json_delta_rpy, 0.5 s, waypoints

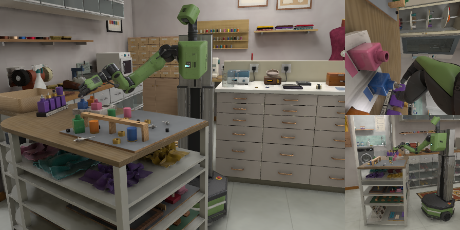R 534 -560 989, -5 -78 -62, 99 -12 6, 12, tips 15 28 124, 15 66 126, 7 44 74, -10 41 66. Base. Camera 2026 278 1260, -95 -20 -24, -21 98 -2

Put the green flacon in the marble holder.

{"arm": {"position": {"x": -0.3, "y": 0.5, "z": 45.4}, "rotation": {"roll": -0.9, "pitch": -0.9, "yaw": -1.1}, "grip": 0.12, "thumb": {"thumb_x": 0.2, "thumb_y": 0.3, "thumb_z": 0.0}, "index": {"index_x": -0.3, "index_y": -0.3, "index_z": 0.0}, "middle": {"middle_x": -0.1, "middle_y": 0.2, "middle_z": -0.3}, "ring": {"ring_x": -0.1, "ring_y": 0.0, "ring_z": -0.6}}}
